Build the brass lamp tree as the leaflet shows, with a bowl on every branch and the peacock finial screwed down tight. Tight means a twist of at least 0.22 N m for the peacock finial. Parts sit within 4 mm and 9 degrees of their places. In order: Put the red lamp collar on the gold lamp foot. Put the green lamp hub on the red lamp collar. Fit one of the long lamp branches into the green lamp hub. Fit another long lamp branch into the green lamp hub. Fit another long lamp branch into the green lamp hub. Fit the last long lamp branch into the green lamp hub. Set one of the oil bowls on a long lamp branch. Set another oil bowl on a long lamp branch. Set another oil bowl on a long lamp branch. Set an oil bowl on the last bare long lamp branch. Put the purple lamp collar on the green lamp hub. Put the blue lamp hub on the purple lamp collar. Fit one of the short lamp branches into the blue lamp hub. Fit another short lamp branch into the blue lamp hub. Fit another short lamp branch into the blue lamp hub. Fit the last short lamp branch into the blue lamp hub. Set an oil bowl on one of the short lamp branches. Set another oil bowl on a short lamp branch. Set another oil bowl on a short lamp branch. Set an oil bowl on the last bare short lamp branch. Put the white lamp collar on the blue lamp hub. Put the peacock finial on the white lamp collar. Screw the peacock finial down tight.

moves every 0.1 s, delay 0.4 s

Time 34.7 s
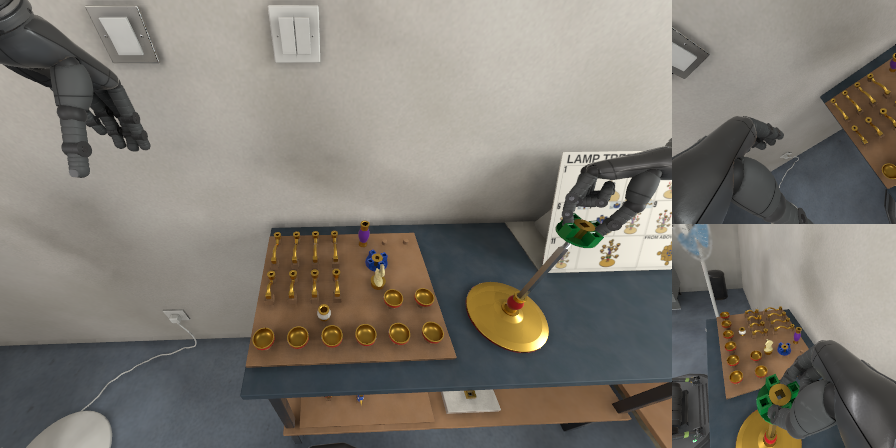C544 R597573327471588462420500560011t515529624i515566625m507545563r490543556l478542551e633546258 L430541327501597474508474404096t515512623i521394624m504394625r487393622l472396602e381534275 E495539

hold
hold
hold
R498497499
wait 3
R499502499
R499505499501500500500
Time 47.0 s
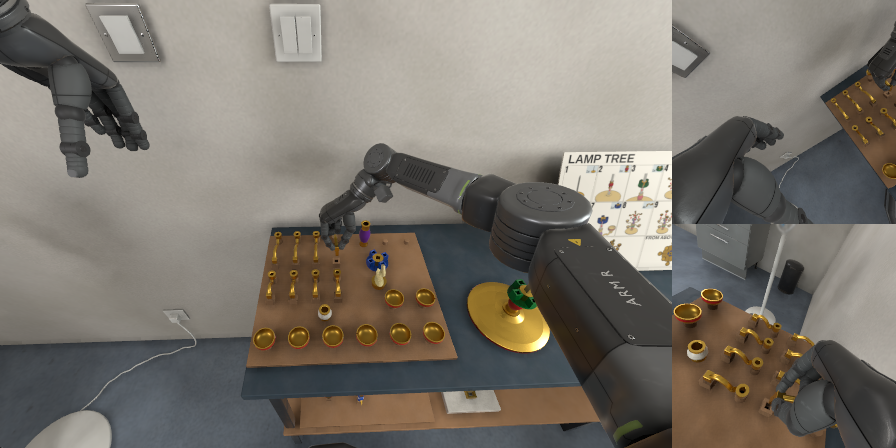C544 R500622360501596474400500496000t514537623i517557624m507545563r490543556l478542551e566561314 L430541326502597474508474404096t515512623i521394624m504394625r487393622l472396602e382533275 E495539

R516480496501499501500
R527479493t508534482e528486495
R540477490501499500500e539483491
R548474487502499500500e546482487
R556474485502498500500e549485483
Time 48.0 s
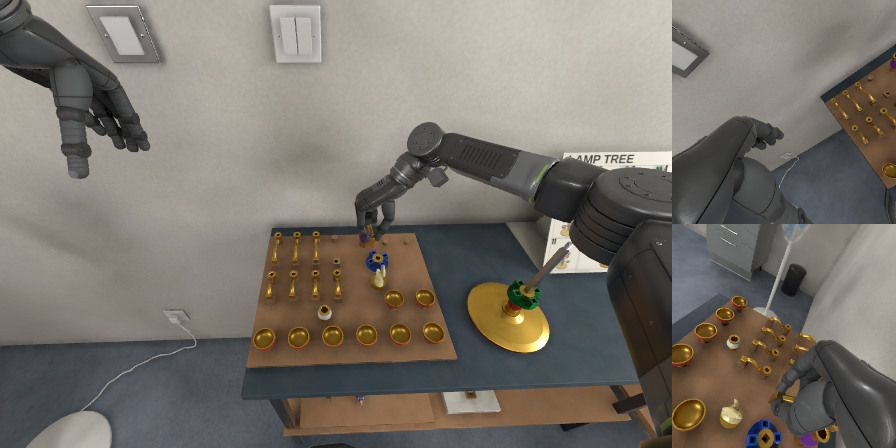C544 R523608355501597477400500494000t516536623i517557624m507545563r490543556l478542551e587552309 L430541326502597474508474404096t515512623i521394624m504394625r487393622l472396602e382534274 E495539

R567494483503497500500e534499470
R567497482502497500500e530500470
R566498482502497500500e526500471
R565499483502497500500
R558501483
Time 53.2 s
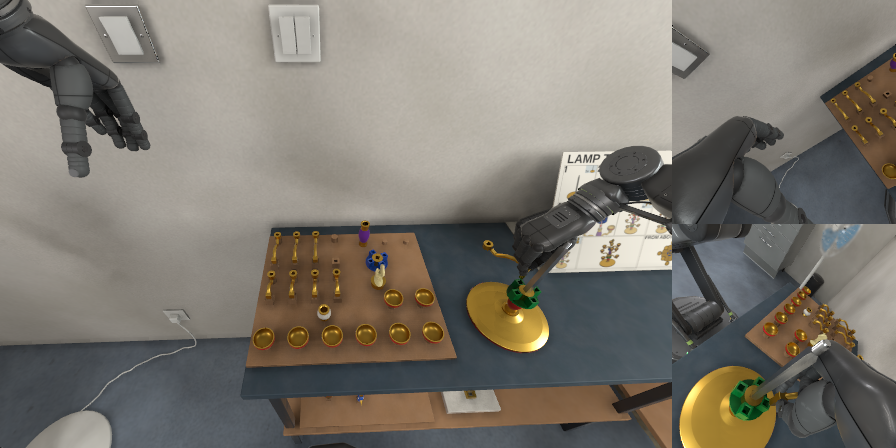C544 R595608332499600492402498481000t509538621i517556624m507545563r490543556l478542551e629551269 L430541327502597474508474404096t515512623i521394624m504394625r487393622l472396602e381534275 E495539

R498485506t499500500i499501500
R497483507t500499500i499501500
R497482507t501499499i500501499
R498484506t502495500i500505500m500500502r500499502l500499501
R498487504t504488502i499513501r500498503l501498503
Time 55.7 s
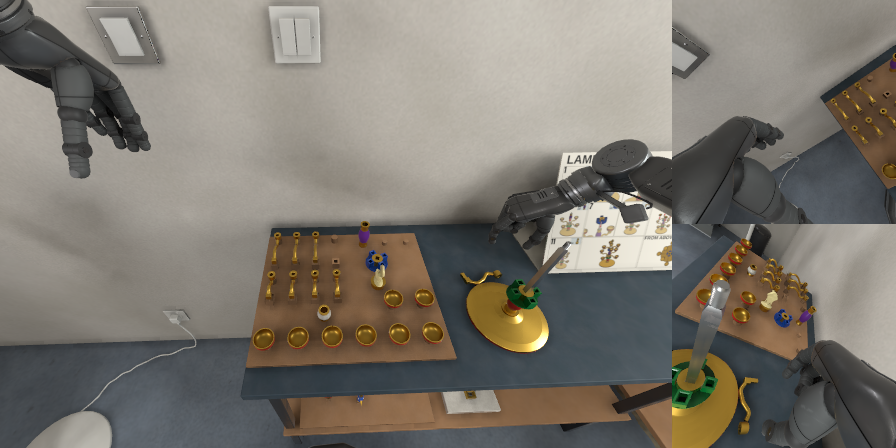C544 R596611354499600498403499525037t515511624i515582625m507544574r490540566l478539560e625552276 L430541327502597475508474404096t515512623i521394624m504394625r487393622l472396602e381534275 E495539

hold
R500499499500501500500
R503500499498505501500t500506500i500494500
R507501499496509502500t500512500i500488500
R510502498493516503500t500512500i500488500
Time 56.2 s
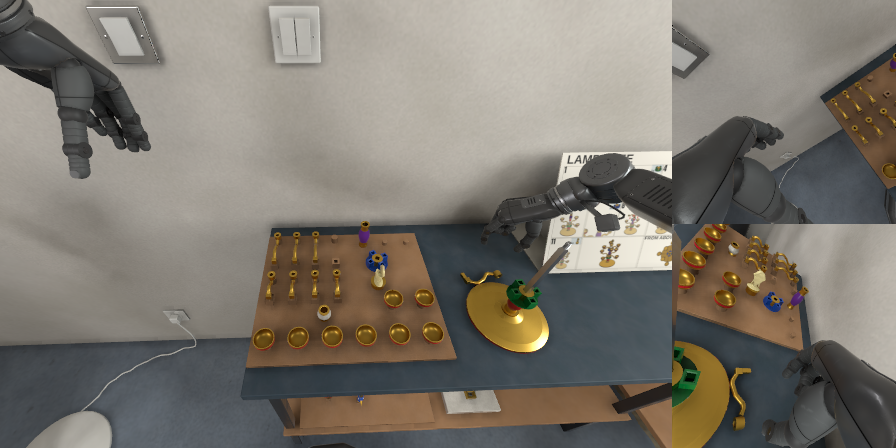C544 R596617358500600499405500533037t515511624i515582625m507544574r490540566l478539560e624554278 L430542327502597474508474404096t515512623i521394624m504394625r487393622l472396602e381534275 E495539

R512504498490522505500t500509500i500495500
R513505498488528508500t500502500i500496500
R515505499487533511500t500503500
R516505498487536513500t501507498i501490498m500500499r500500499l501500499e507501488
R516505497489535515500t500501500i500499500m499500501r500501500l501500500
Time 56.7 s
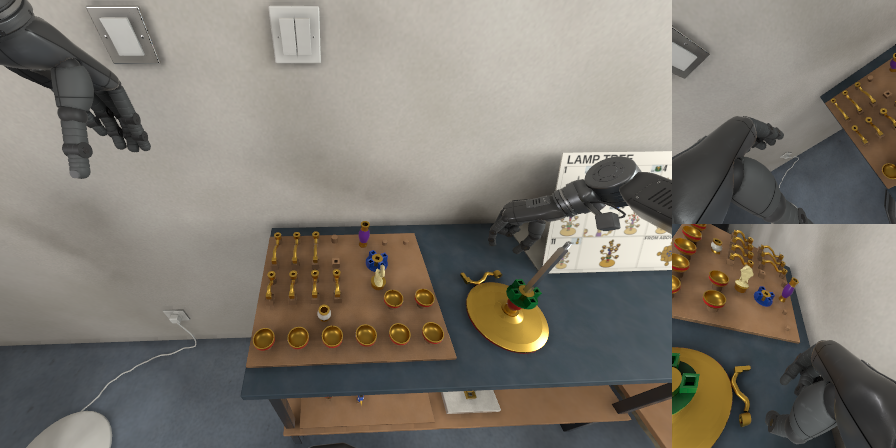C544 R599618357496600493412500547020t515523624i515570626m507544574r490540566l478539560e624555277 L430542327502597474508474404096t515512623i521394624m504394625r487393622l472396602e381534275 E495539

R515505497492531514500t500499500r500500501
R513506496494527512500m500500501r500500501
R511509496496521510500
R509513496498515507500
R505515497499508504500
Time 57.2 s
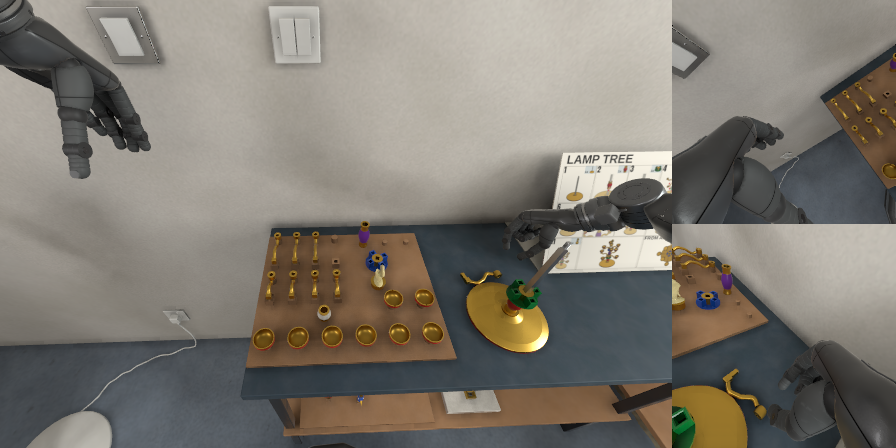C544 R606621356467593482451500587012t515528624i516565625m506544574r490540566l479539559e627556272 L430542327502597474508474404096t515512623i521394624m504394625r487393622l472396602e381534275 E495539

R500513497
R497508498
hold
hold
hold
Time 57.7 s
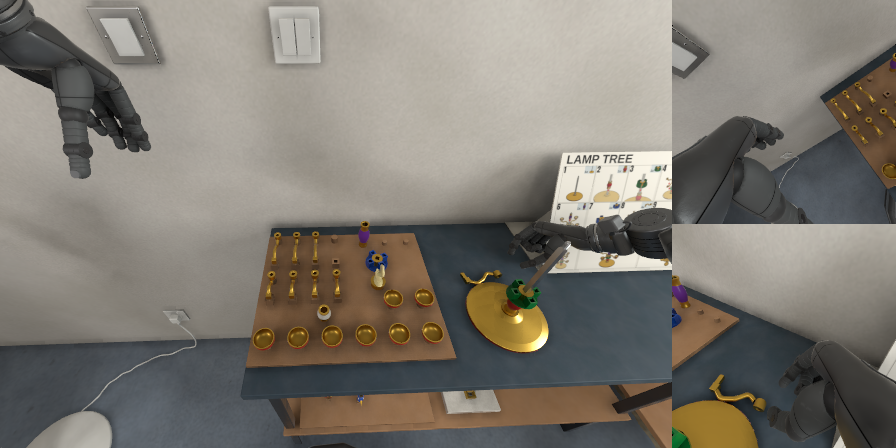C544 R610627355451586488477500597015t515526624i515567626m506544575r490540566l479539560e629559267 L430542327502597474508474404096t515512623i521394624m504394625r487393622l472396602e381534275 E495539

R495502498
R490506497
R485512496
R484515496
R487517496
R492516498t500502501i500497500e498511500
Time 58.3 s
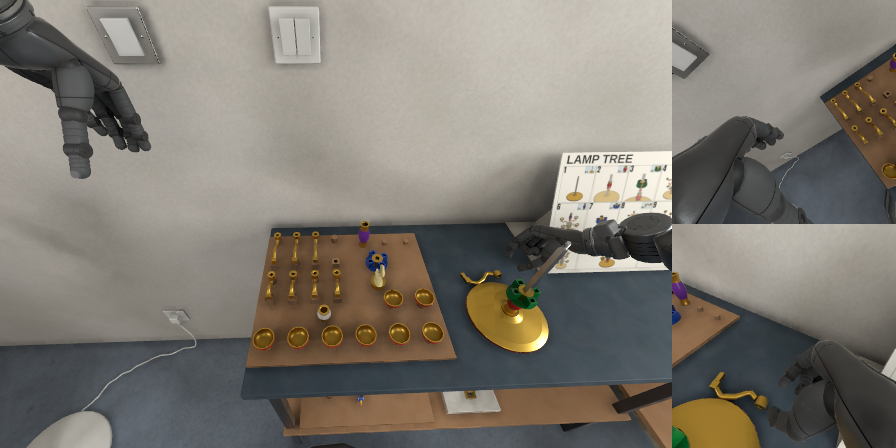C544 R609629355451586488476500597015t515526624i515567626m506544575r490540566l479539560e629559267 L430542327502597474508474404096t515512623i521394624m504394625r487393622l472396602e381534275 E495539

R497514499t500504500i500495500e498512500
R499511499t500505500i500495500e498510500
R500505499t500505499i500495499r500500499e499505500
Rt501515496i502485495m500500497r500500497l500501498e500503499
Rt499500500i500498500m499500500r499500500l500501500
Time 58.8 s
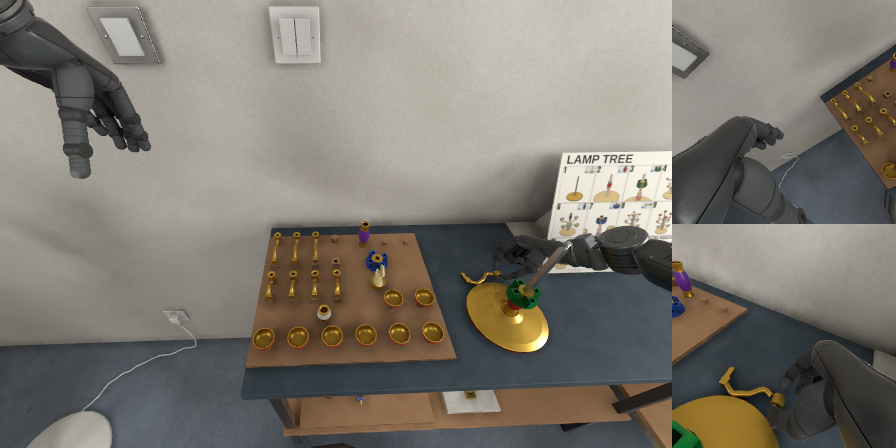C544 R603637354451586488476500597014t515526624i515567626m506544575r490540566l479539560e629562267 L430542327502597474508474404096t515512623i521394624m504394625r487393622l472396602e381534275 E495539

Rt500505499i501494499m500500498r500500499l500500499
Rt501509497i502490496m500500497r500500497l500500497
Rt501513496i502487495l501500497
Rt502524490i504478489m500500497r500500497l501500498
Rt504533482i507469481m500500497r500500497l500501498
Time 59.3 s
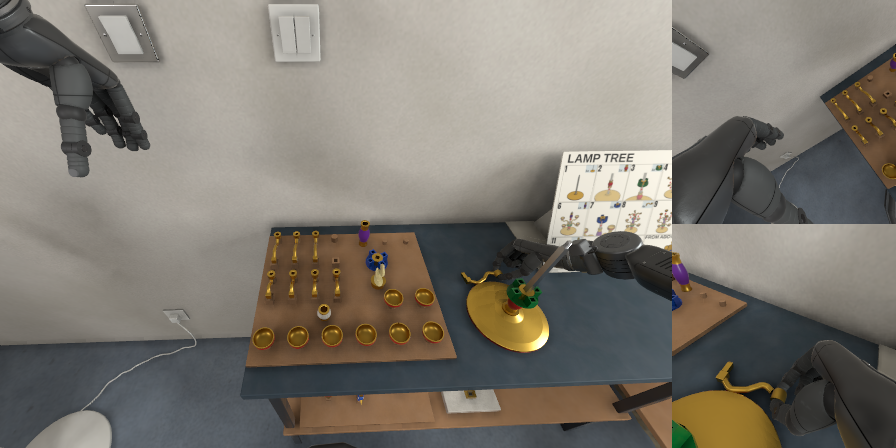C544 R603640353451586488476500597001t516535623i516558624m506544573r490540565l479540558e628565267 L430541327502597474508474404096t515512623i521394624m504394625r487393622l472396602e381533275 E495539

Ri507469481m500500497l500500498
Rt504533482i507467480m500500497r500501497l500500498
Rt503529485i507470483m500500497r500501497l500501498
R499497499t502523490i505475488m500500497l500501498
R499494499t502527487i506472485m500500497r500501498l500501498
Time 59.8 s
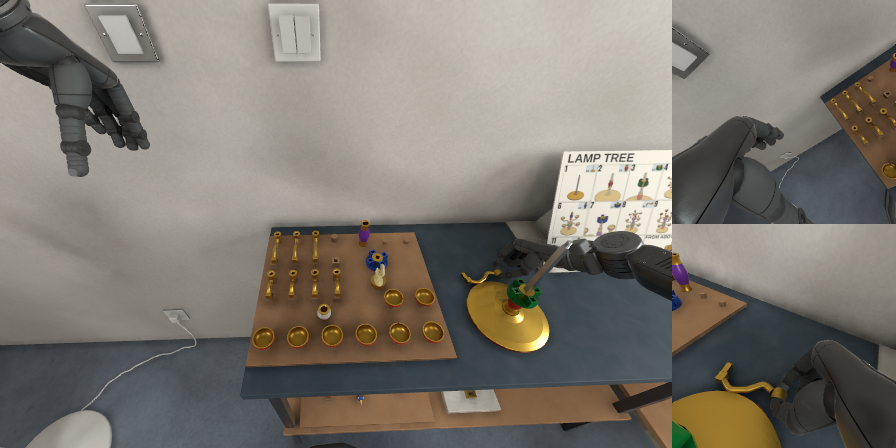C544 R603639354451586488477500597000t516538622i517556624m506544569r490540561l479540555e629565267 L430541327502597474508474404096t515512623i521394624m504394625r487393622l472396602e381533275 E495539

R499489498t503530484i507468481m500501498
R499486498t502527487i506471484m500501498r500501499l500501499
R499484499t502521491i504478489r499501499l500501499
R500481500t502513496i503485494
R500479500t503516494i503481492r500501499
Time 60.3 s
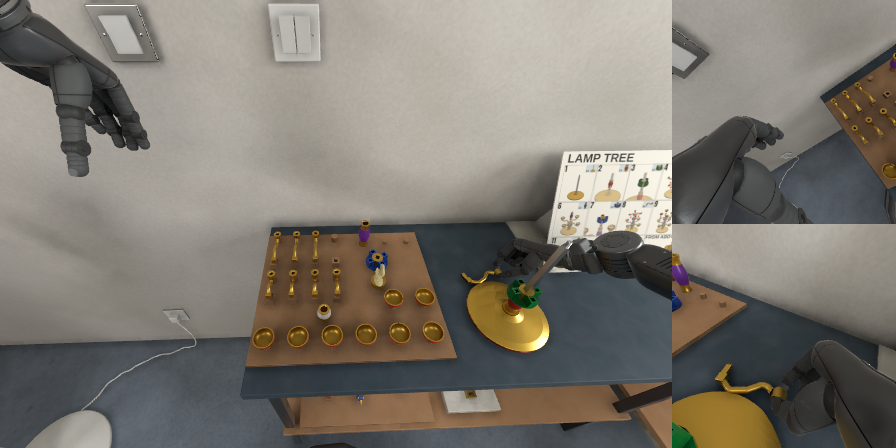C544 R603639354451586488477500597000t516538622i516555624m507544564r490541557l478541552e629565267 L430541327502597474508474404096t515512623i521394624m504394625r487393622l472396602e381533275 E495539

R499479499t503521491i503478489
R499482499t504525489i504475487r500501500
R499488499t505529486i505472484
R499494499t506532483i507469481
Rt506534482i507468480
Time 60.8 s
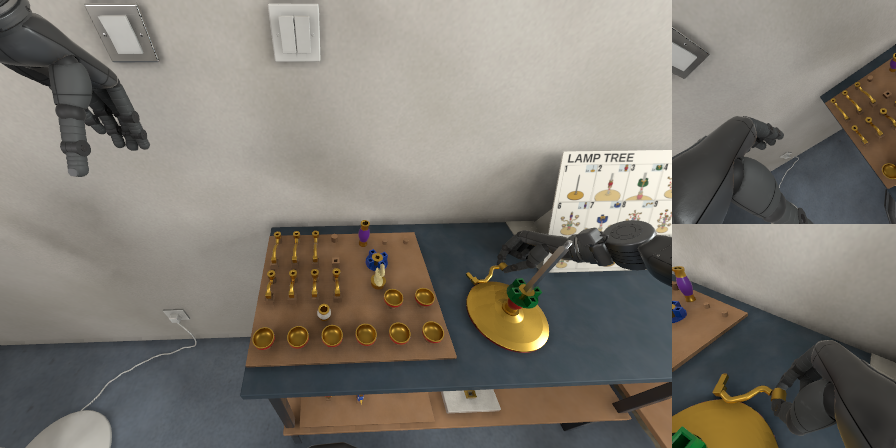C544 R603631354451586488477500597000t515537623i518555624m507545562r490542556l478542550e630562265 L430541327502597474508474404096t515512623i521394624m504394625r487393622l472396602e381533275 E495539

Rt506533482
hold
R499494499
R499487498
R499477495499502499500
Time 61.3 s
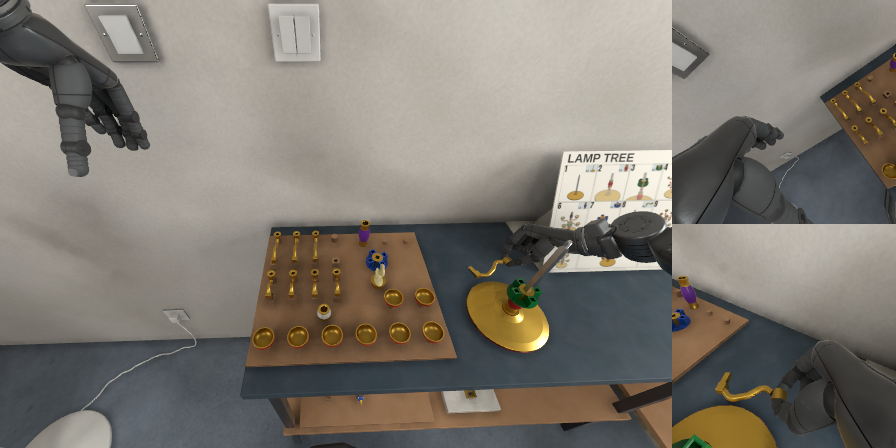C544 R603627353451586488476500597000t515538623i516555624m507545562r490543556l478542550e631560263 L430541327502597474508474404096t515512623i521394624m504394625r487393622l472396602e381533275 E495539

R499468490496506497500
R498457485491511495500
R497448480487517493500
R497441478482523492500
R498439478477528493500
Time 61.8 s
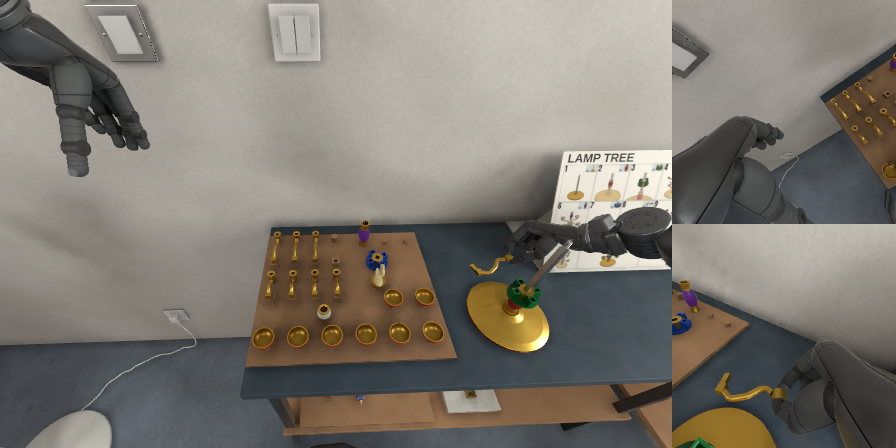C544 R603623353451586488477501597000t515538622i517555624m507545562r490543556l478542550e631559261 L430541327502597474508474404096t515512623i521394624m504394625r487393622l472396602e381533275 E495539

R499440479474531496500
R500444480472533500500
R500448478472533504500e497489515
R499454474473533507500e498490511
R499462467475533511500e500493501
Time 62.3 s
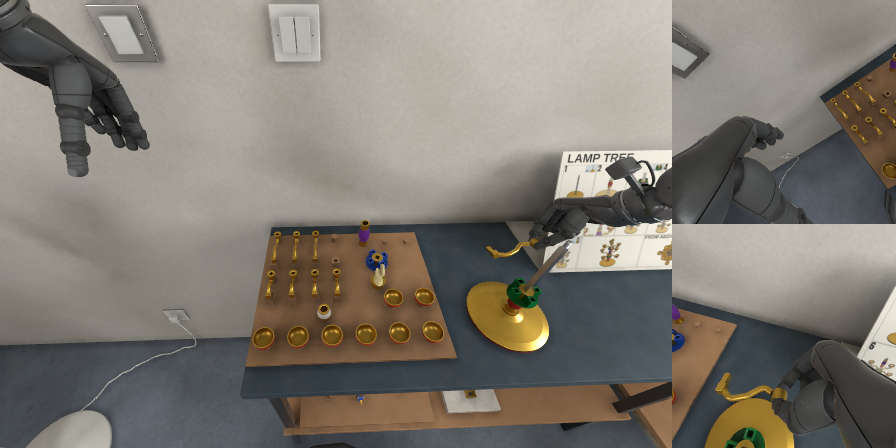C544 R602598344456588481509525596000t515538622i517555624m507545562r490543556l478542550e635552252 L430541327502597474508474404096t515512623i521394624m504394625r487393622l472396602e381533275 E495539

R499471460476533514500t507533482e503500487
R500481453478533518500
R500491447481534521500
R499500445484535522500
R498509448488533522500e502517431
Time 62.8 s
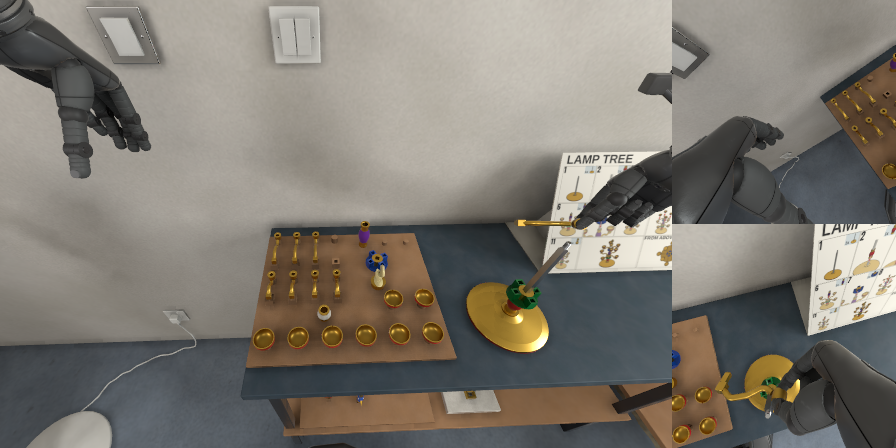C544 R602575332437574475551563558000t515538622i517555624m507545562r490543556l478542550e634548255 L430542327502597474508474404096t515512623i521394624m504394625r487393622l472396602e381534275 E495539

R497522456491531522500e496520430
R497535466494530523500
R497546477497529522500
R498556486499529521500e482514446
R498555494500525517500e484514461
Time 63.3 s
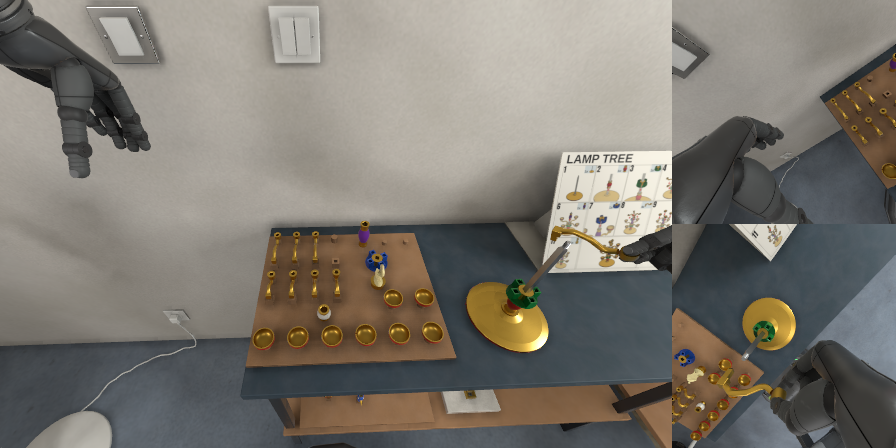C544 R601571309410544504544590506000t517538623i517555624m507545562r490543556l478542550e636553231 L430541327502597474508474404096t515512623i521394624m504394625r487393622l472396602e381534275 E495539

R498549497500518513500e488513474
R499538499501511507500
R499527500
R499516500
hold
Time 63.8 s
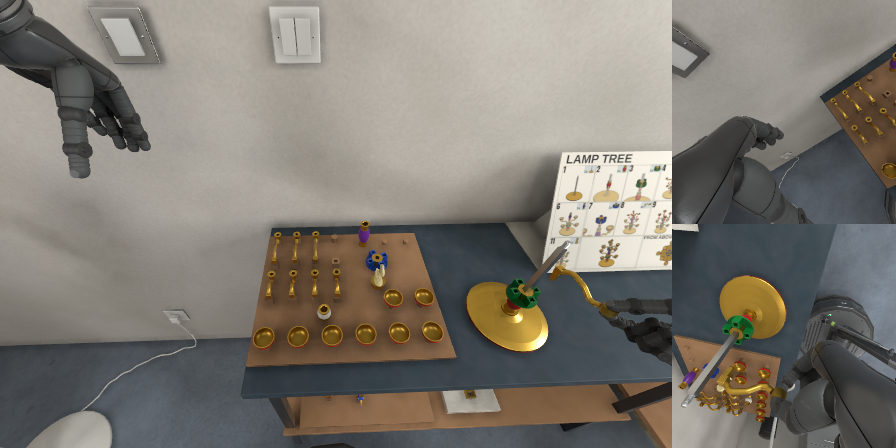C544 R601592300412513546508599487000t517538623i517555624m507545562r490543556l478542550e630561203 L430541327502597475508475404096t515512623i521394624m504394625r487393622l472396602e381534276 E495539

Rt503529485i506471483
R500499501t503533482i507468480
hold
R499500501
R499504501
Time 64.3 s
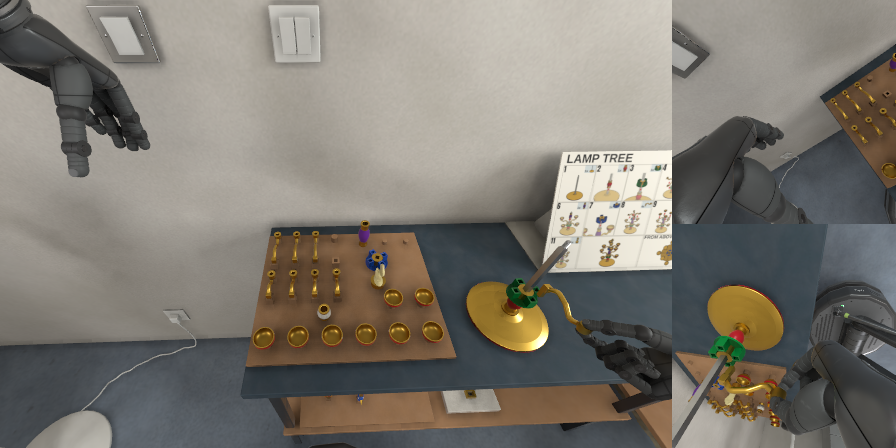C544 R601604300416507555501599488000t518538623i516555624m507545562r490543556l478542550e628563199 L430541327502597475508475404096t515512623i521394624m504394625r487393622l472396602e381534275 E495539

R499509502
R499513502
R499513501
R499508500
hold
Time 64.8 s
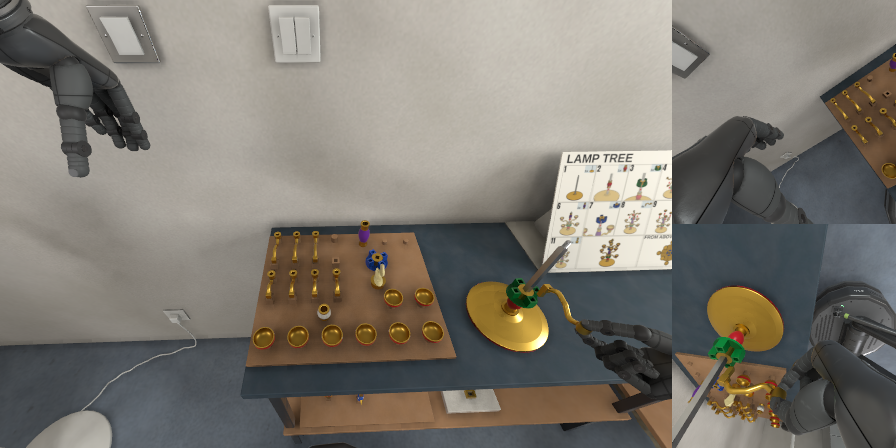C544 R601605300417508555501599488000t517538623i516555624m507545562r490543556l478542550e628563200 L430541327502597475508475404096t515512623i521394624m504394625r487393622l472396602e381534275 E495539

hold
hold
hold
hold
R500500501
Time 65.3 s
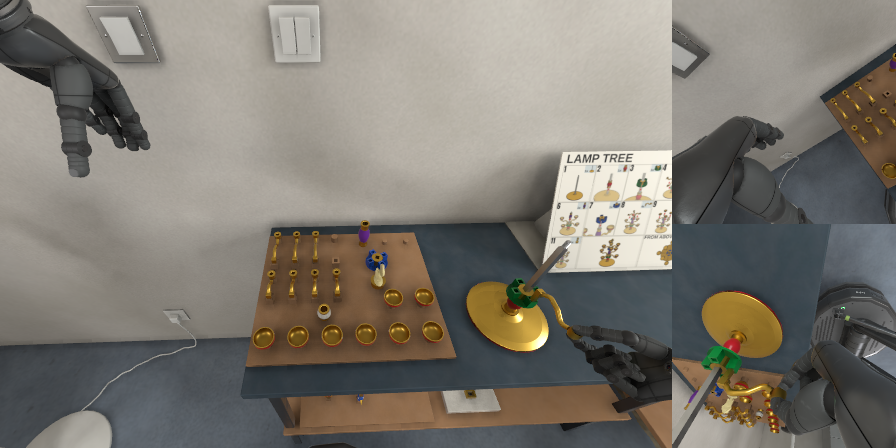C544 R601610301416507555501599488000t517538623i516555624m507545562r490543556l478542550e629564201 L430541327502597475508475404096t515512623i521394624m504394625r487393622l472396602e381534275 E495539

hold
hold
R499499501
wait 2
R498501499502502499500
R496503498504504497500
R495504498506505496500
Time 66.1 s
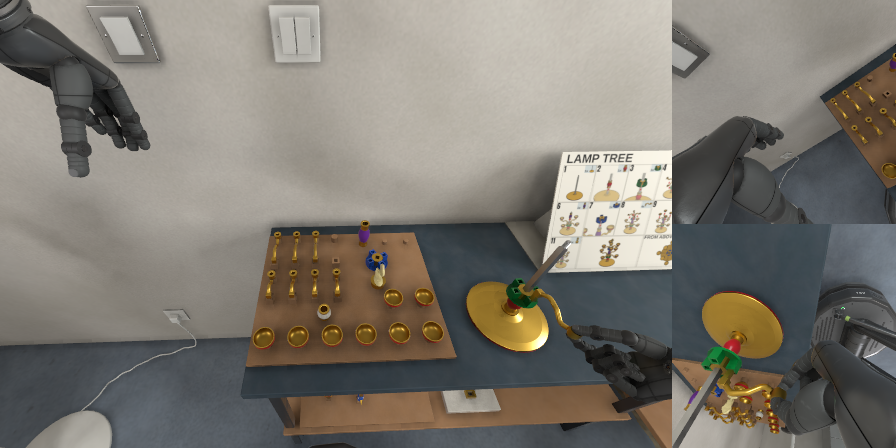C544 R601610301417507555501599488000t517538623i516555624m507545562r490543556l478542550e629564201 L430541327502597475508475404096t515512623i521394624m504394625r487393622l472396602e381534275 E495539

R494503498506504495500e491506485
R495503498506504496500
R496504499505503497500
R497505499
R498504500501501499500
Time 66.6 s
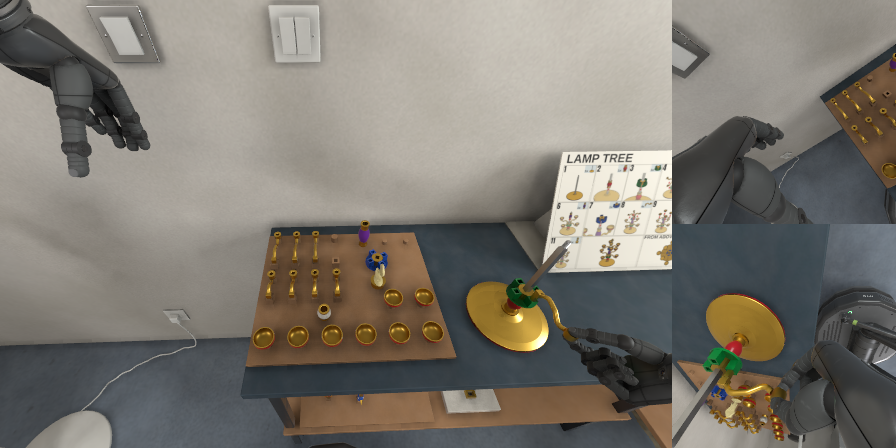C544 R600612300419507559504600493000t517538623i516555624m507545562r490543556l478542550e627564198 L430541327502597475508475404096t515512623i521394624m504394625r487393622l472396602e381534276 E495539

R499503501
hold
hold
hold
R499499501496500500500
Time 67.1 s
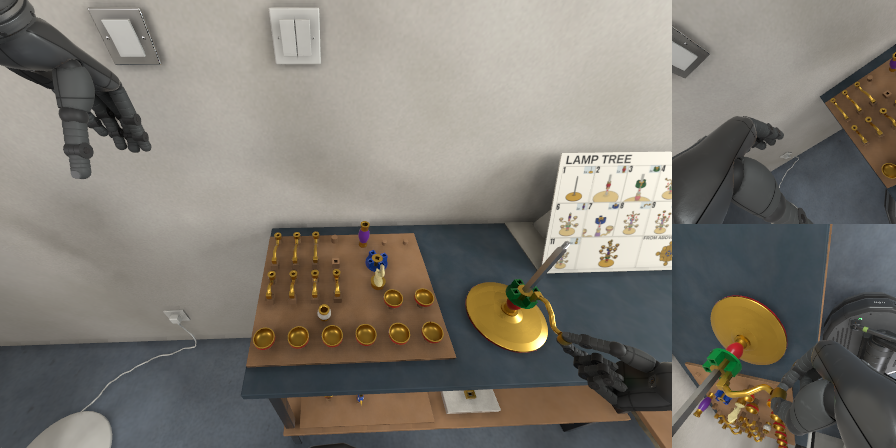C544 R599615300422507562508600499000t516538622i516555624m507545562r490543556l478542550e624567194 L430542327502597475508475404096t515512623i521394624m504394625r487393622l472396602e381534276 E495539

R499498501493500501500
R499498501492500501500
R499499500492500501500
R499499500492500501500
R499499500493500502500
R500498500495500501500
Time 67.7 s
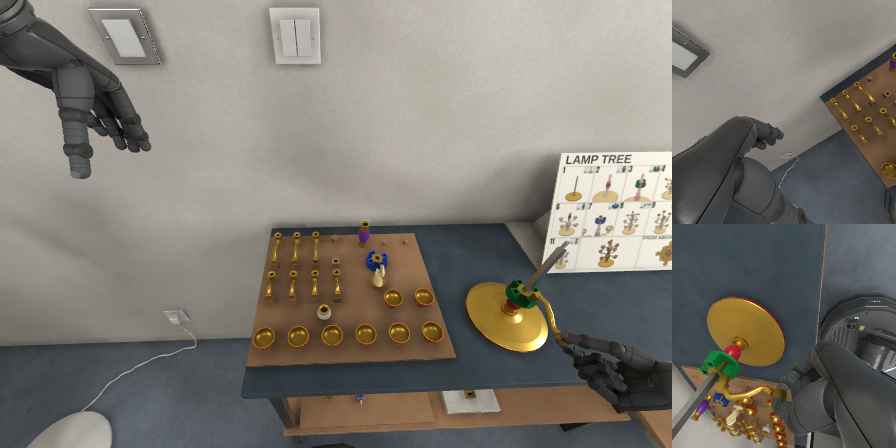C544 R599615300422509562507600494000t515538622i517555624m507545562r490543556l478542550e626565196 L430542327502597475508475404096t515512623i521394624m504394625r487393622l472396602e381534276 E495539

hold
hold
hold
R499502499499500501500
R499504499
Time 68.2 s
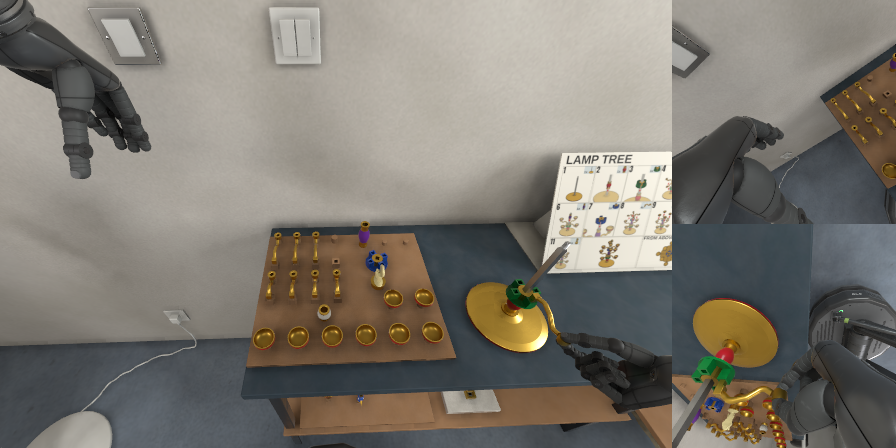C544 R599615300422514561505598483000t514538622i517555624m507545562r490543556l478542550e628562199 L430542327502597475508475404096t515512623i521394624m504394625r487393622l472396602e381534275 E495539

R500505499499500501500
R500505499499500501500t508532483i507467480
hold
hold
hold
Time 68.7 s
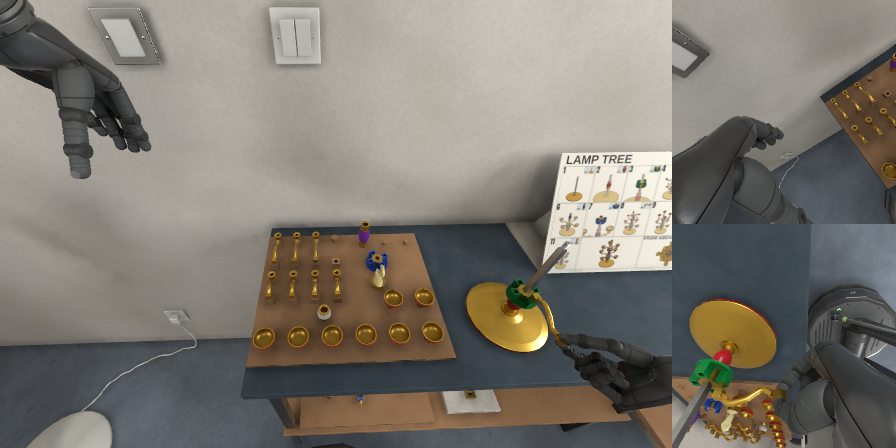C544 R599616300422514560504598482000t513538622i517555624m507545562r490543556l478542550e628562200 L430542327502597475508475404096t515512623i521394624m504394625r487393622l472396602e381534275 E495539

R499500499500500502500
R499499499502500504500
R499498499503501505500t510532483
R499497499503501505500
R499498499502501504500
hold
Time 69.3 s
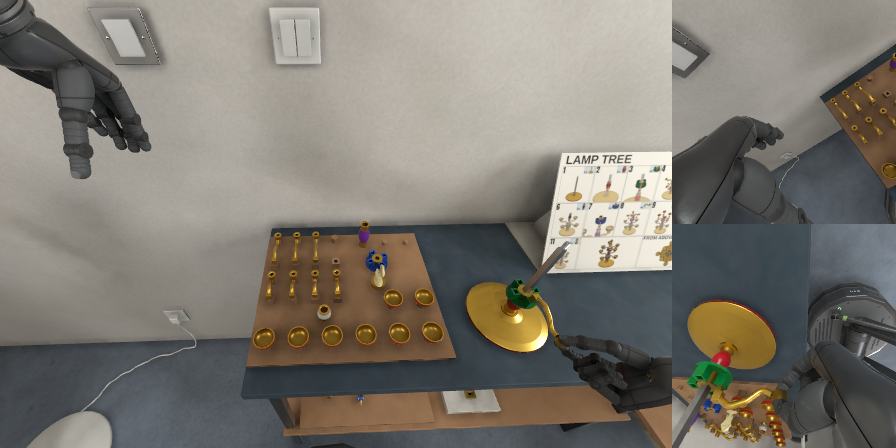C544 R599616300421513560502598482000t513538622i517555624m507545562r490543556l478542550e628562200 L430542327502597475508475404096t515512623i521394624m504394625r487393622l472396602e381534276 E495539

R500500499
R500501499
R499502499
R499503499
R499503499
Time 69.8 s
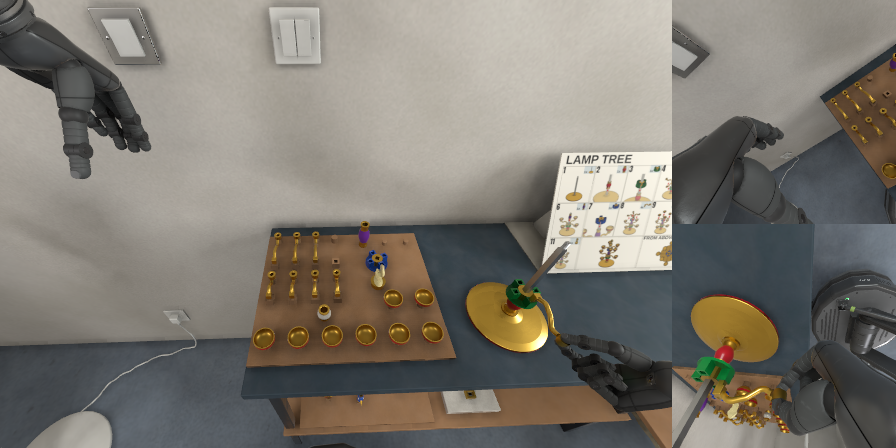C544 R599616300421504562495599486000t515538622i517555624m507545562r490543556l478542550e627565198 L430542327502597475508474404096t515512623i521394624m504394625r487393622l472396602e381534275 E495539

R499503500
R499502500t510533482i507468480
hold
hold
R499499500e499503499
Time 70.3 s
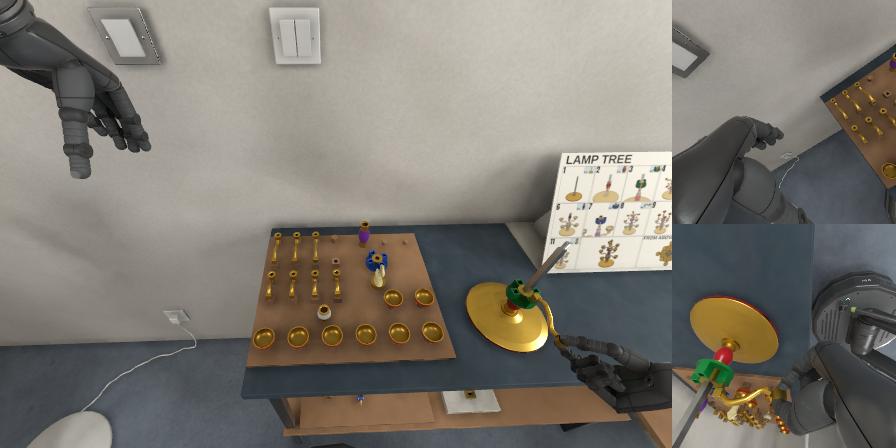C544 R599617300422504562495599487000t514537622i517554624m507545562r490543556l478542550e627565199 L430542327502597475508475404096t515512623i521394624m504394625r487393622l472396602e381534276 E495539

R499497500
R499496500
R499496499t509526489i505476487
R499497499t502509497i501491496
Rt499500500i500501500
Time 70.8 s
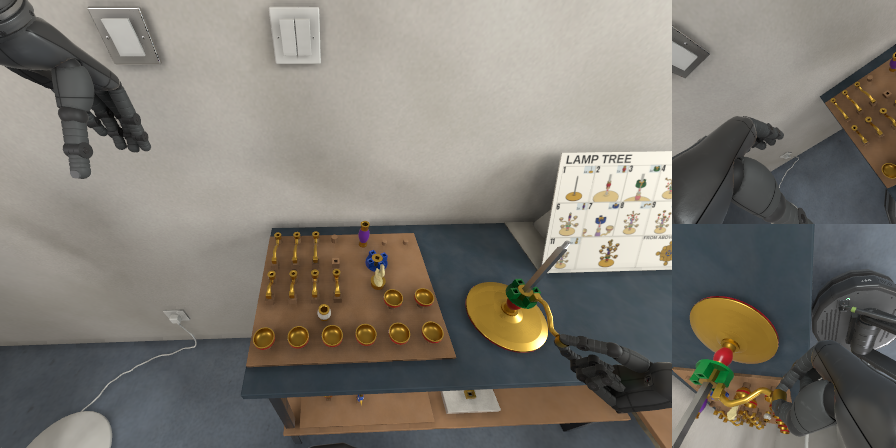C544 R599616300421504562495599487000t514537623i517554624m507545562r490543556l478542550e627565199 L430541327502597475508475404096t515512623i521394624m504394625r487393622l472396602e381534276 E495539

R500498499t499499500
Rt499498500i500501500
Rt500498499i500501499
Rt500494500i499505500m500500502r500499501l500499501
Rt501490501i499511501m500497504r500499502l501497503
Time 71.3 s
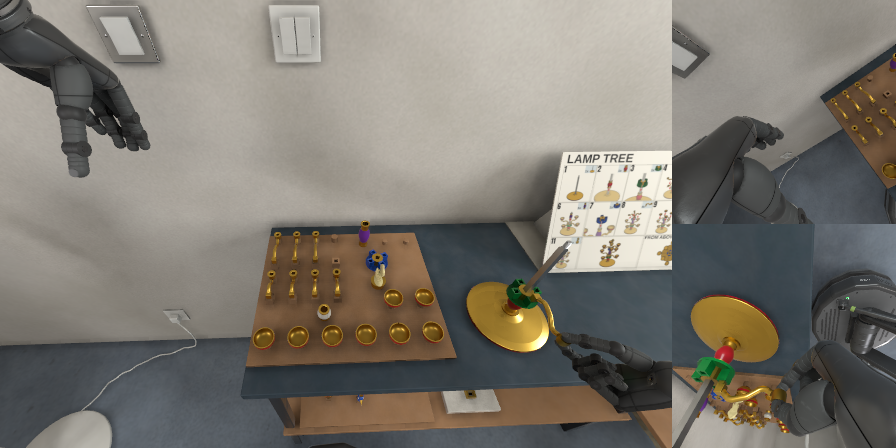C544 R598615300422505562495599486000t514535623i516556624m507545562r490543556l478542550e627565198 L430541327502597475508474404096t515512623i521394624m504394625r487393622l472396602e381534275 E495539

R499499500t501492501i499513501m500500505r500498506l500499504
Rt501496501i499511500m500498505r500499504l500500505
Ri499503500m500500506r500499507l501499505
Ri500498500m500500506l501500503
Rr500499503
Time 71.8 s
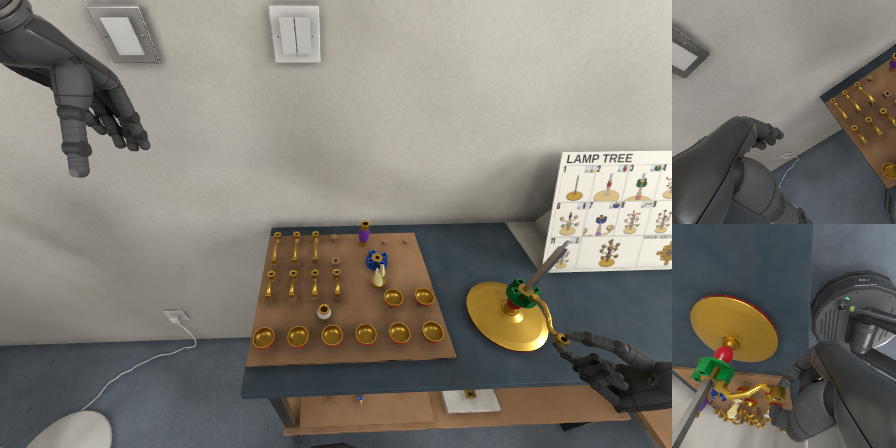C544 R599615300422505562495599486013t514527623i516566625m507543565r490542557l478540552e627565198 L430541327502597475508475404096t515512623i521394624m504394625r487393622l472396602e381534275 E495539

R499501501r500500501l500500502
Rr500500501l500499501
R499502501
R500503500m500500501l501499501
R500503500
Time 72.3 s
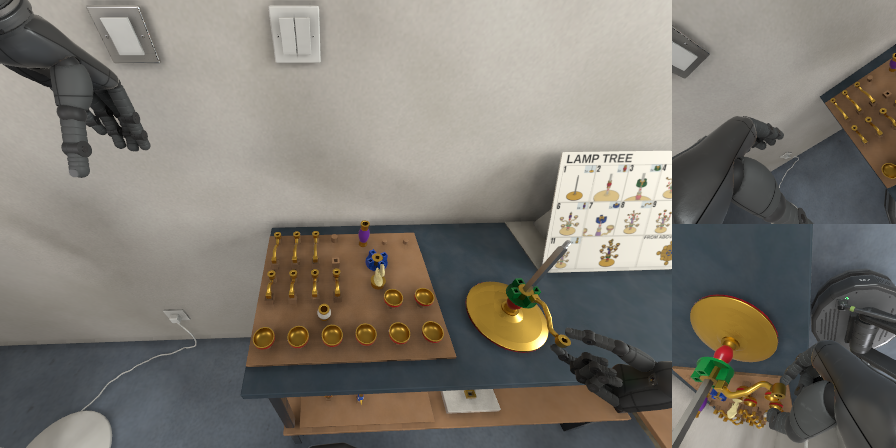C544 R599615300422505562495599486017t515524624i515570625m507543573r490540565l479540558e627565198 L430541327502597475508475404096t515512623i521394624m504394625r487393622l472396602e381534276 E495539

R500503500
R504502497
R509500493
R513499489
R514499488
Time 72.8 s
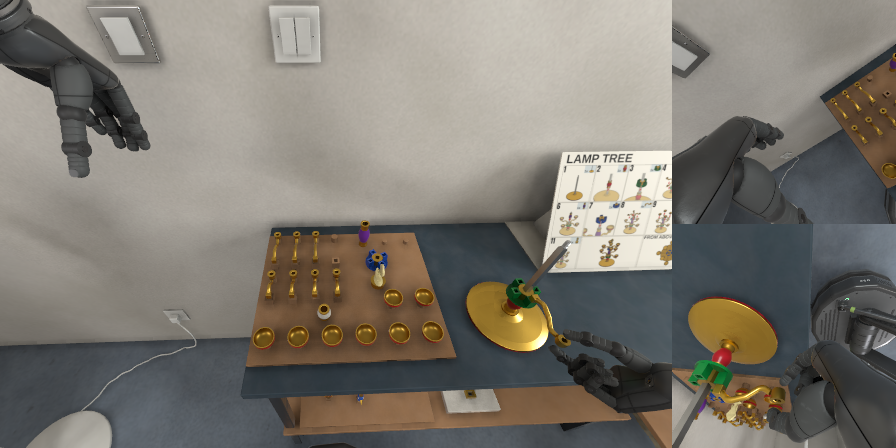C544 R599617300421505562495599486017t515524624i515570625m507543574r490540566l479539560e627565198 L430541327502597475508475404096t515512623i521394624m504394625r487393622l472396602e381534276 E495539

R513499489
R511499491
R506499495
hold
hold
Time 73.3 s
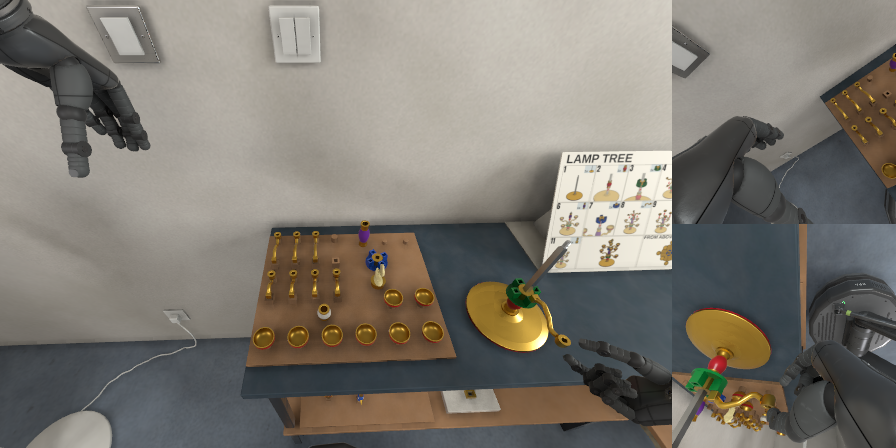C544 R604617295422505562495599486017t515524624i515570625m507543574r490540566l479539560e626566196 L430541327502597475508475404096t515512623i521394624m504394625r487393622l472396602e381534276 E495539

hold
hold
R499500501
hold
hold
R499499501
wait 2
R501492499
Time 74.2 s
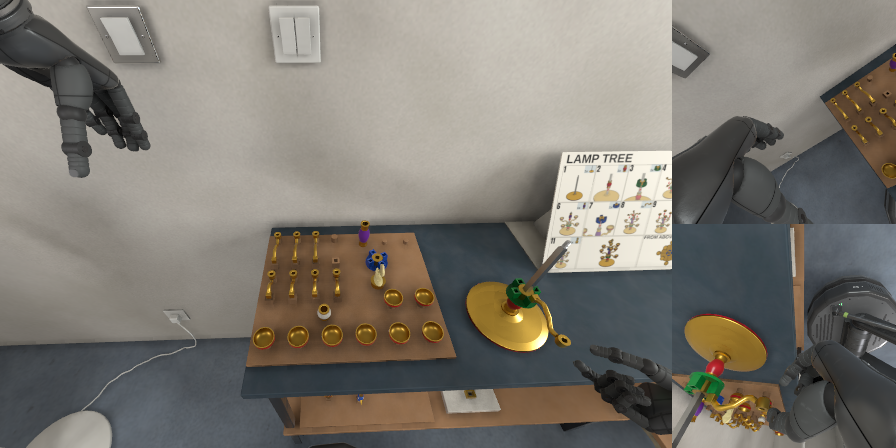C544 R606617294422505562495599486017t515524624i515570625m507543574r490540566l479539560e625565194 L430541327502597475508475404096t515512623i521394624m504394625r487393622l472396602e381534276 E495539

R501483498e497499494
R499475497500499499500
R493472498500497499500t500502500i500499500
R481474501499490497500t500503500i500498500
R468477505498483494500t501516496i502485496m500500498r500500498l500501498
R454479510498473490500t500501500i500498500m499500500r499500500l500501500e519487534
R445480515498465486500t501510497i501491498m500500499r500500499l500500499e525488553
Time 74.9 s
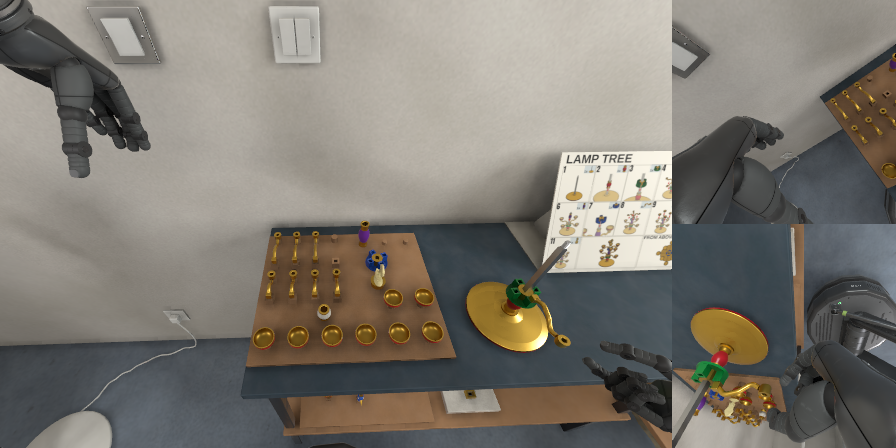C544 R606611293421505561496599486017t515524624i515570625m507543574r490540566l479539560e624565193 L430541327502597475508475404096t515512623i521394624m504394625r487393622l472396602e381534276 E495539

R441483521500457483500t500493502i499506502m500500501r500500501l500500501e527488576
R441487527502454482500e523486595
R443494532505452482500
R448498535508453482500
R452502536511453484500
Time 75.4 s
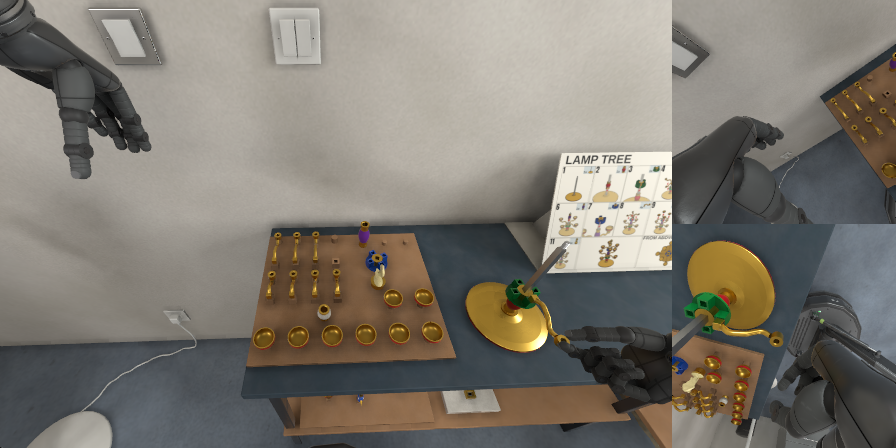C544 R586601296405520525517597486002t516535622i516560623m506543573r490540565l479539559e631560205 L430542327501597475508475404096t515512623i521394624m504394625r487393622l472396602e381534276 E495539

R453504535513453486500
R454505533515454488500
R455505532517454490500e463487571
R456505530519454493500e460488560
R457505529520454497500e461490549
